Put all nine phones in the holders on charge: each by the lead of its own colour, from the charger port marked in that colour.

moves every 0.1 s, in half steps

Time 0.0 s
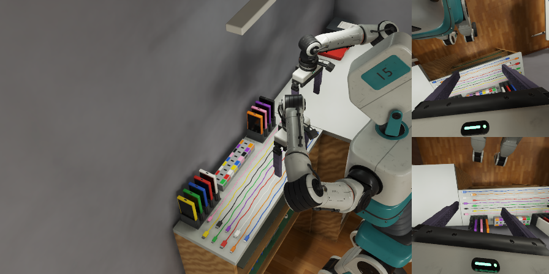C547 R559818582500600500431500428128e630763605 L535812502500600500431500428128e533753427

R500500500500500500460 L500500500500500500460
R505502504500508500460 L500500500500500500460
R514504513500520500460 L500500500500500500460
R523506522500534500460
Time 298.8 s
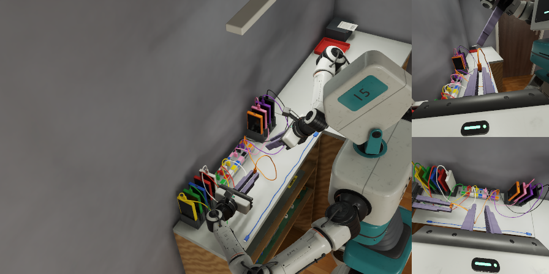C547 R521828539446577535555499584025e579771584 L505844518554515583584500445011e501817398

R467496401e451480407 L519490531518500489500
R463516437498500499500e462504438 L510494516509500495500
R461534475
R464538501
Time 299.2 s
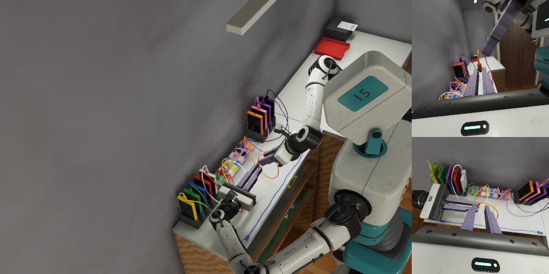C547 R513829522447577536555499583025e570770569 L509842524554500584584500446011e500821401

R471532511 L500500500500500500500
R479528512
R483526512
R489516508
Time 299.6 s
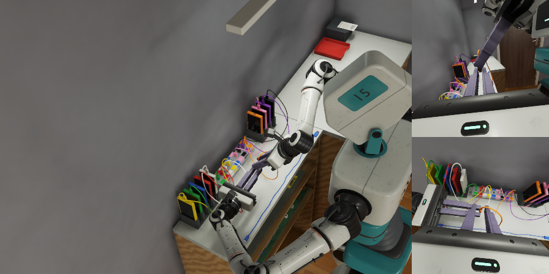C547 R507836524447577535555500584025e568774570 L509842524554500584584500446011e500821401

R496506503500500500475
hold
R500498500
hold
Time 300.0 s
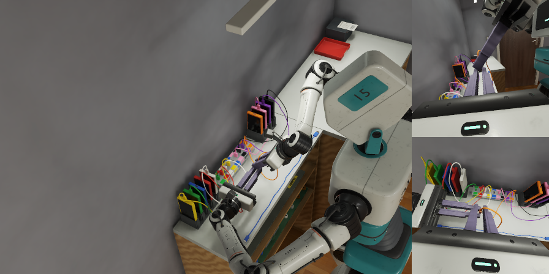C547 R506838525447577535555499584007e568775570 L509842524554500584584500446011e500821401

hold
hold
hold
hold
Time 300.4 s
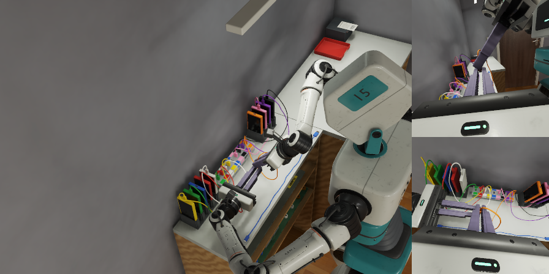C547 R506838525447577535555500584006e568775571 L509842524554500584584500446011e500821401

hold
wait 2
L500500500500500500513
hold
R500500500
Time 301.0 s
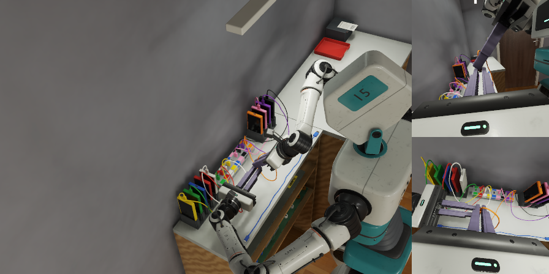C547 R506838524447577535555500584006e568775571 L509842524555499584584500445011e500821401

hold
hold
hold
L494500493
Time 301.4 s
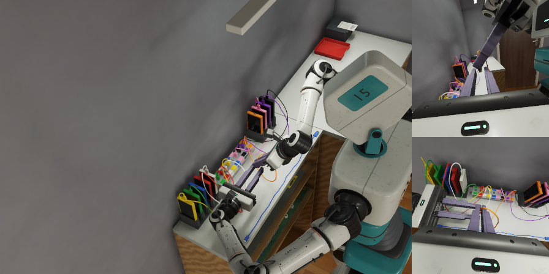C547 R506838525447577535555500584006e568775570 L509842524555500584584500445024e500821401

L479500468
R504498506 L466500445495498502500
R517494530 L460496435481492507500
R532490559 L462488436468486512500
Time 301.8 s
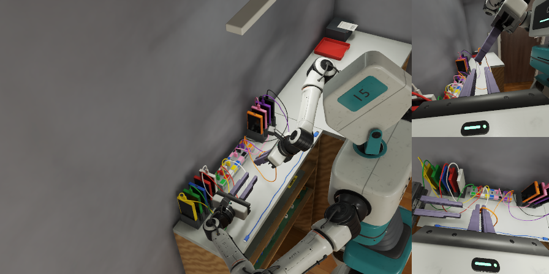C547 R509837529447577535555500584006e570774573 L501841512551510586586498449024e503817394

R545486587 L467486443459480516500
R554482602 L471486449452478517500
R556482608 L472484452450478518500
R556484608e597502585 L472484452450476518500
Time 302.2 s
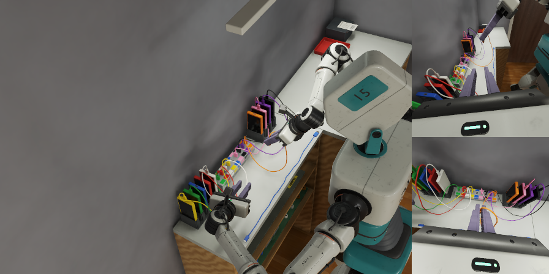C547 R520833551446577535554500584006e586774593 L495838501533546583594496465024e512807382

R556482608e609506579 L472486452450476518500
R553482609e615518571 L472486452452476517500
R541486612e614528562 L470488455453478516500
R520490613 L474488461457480516500
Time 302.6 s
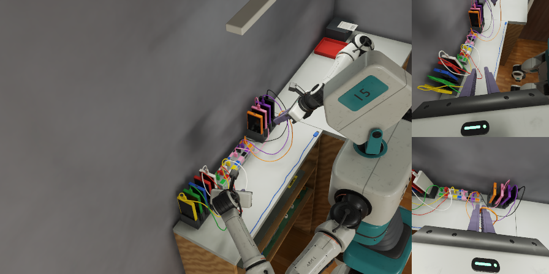C547 R531830574446577535554500584006e611778608 L488834490511575565599500483024e514804381

R485496608 L480490471468484512500
R462502595 L487496481481490507500
R460504572 L493500490490496502500
R470502546
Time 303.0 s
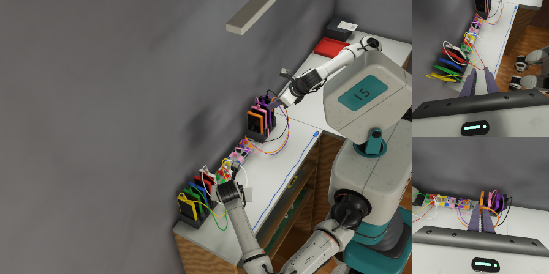C547 R524830593447578535555500584006e620785613 L486833487504583556599503489024e511802384

R484500519
R496500505
hold
hold
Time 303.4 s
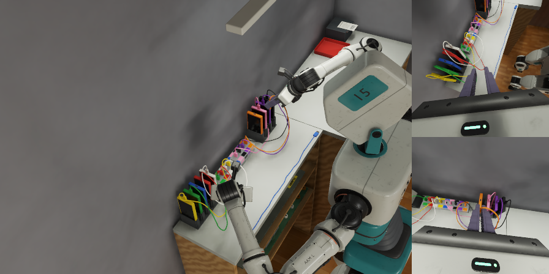C547 R523830594447577535555500584006e620785613 L486833487504583556599503489024e511802384

hold
hold
hold
hold
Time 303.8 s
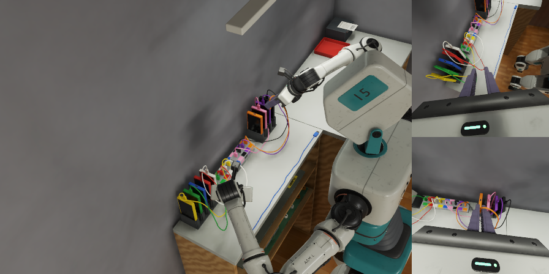C547 R523830594447577535555500584006e620785613 L486833487504583556599503489024e511802384

hold
hold
hold
hold
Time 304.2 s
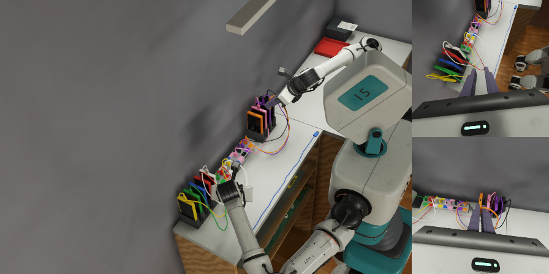C547 R523830594447577535555500584006e620785613 L486833487504583556599503489024e511802384

R475504515
R453510531e478502496
R444524536e475508497
R450536532501500503500e477514498
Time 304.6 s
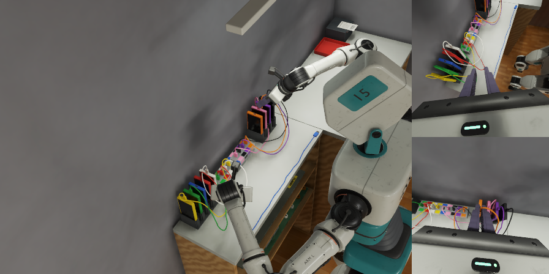C547 R514834600447577535555500584006e616786613 L486833487504583556599503489024e511802384

R464546525
R475548519
R482542514
R487528509
